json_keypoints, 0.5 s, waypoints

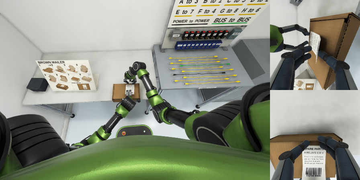R 547 -3 874, 3 0 -100, 0 -100 0, 24, tips 0 -24 147, 12 16 146, -12 20 148. L 428 16 895, 83 -2 -55, -55 2 -83, 16, tips 0 16 145, 12 -17 147, -12 -17 146. Base. Camera 93 -5 1678, 42 -4 -91, -8 -100 0
{"right": {"points": [543.0, -2.8, 993.6, 547.1, 19.4, 873.7, 547.0, -25.0, 873.7], "thumb": [0.0, -23.7, 147.1], "index": [11.5, 15.6, 146.4], "middle": [-11.5, 20.0, 148.1]}, "left": {"points": [328.4, 19.1, 961.3, 418.3, 16.6, 879.9, 438.1, 16.0, 909.6], "thumb": [0.0, 16.0, 144.6], "index": [11.5, -16.7, 146.6], "middle": [-11.5, -17.0, 146.3]}, "base": [0.0, 0.0, 0.000]}

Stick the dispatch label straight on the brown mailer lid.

{"right": {"points": [499.3, 3.1, 995.6, 504.3, 22.7, 875.7, 502.5, -16.8, 875.7], "thumb": [0.0, -17.4, 145.5], "index": [11.5, 15.5, 146.5], "middle": [-11.5, 20.3, 147.7]}, "left": {"points": [336.7, 18.9, 966.5, 413.2, 16.9, 872.1, 439.3, 16.0, 901.4], "thumb": [0.0, 19.6, 146.4], "index": [11.5, -16.4, 146.7], "middle": [-11.5, -16.5, 146.0]}, "base": [0.2, -0.9, 0.000]}
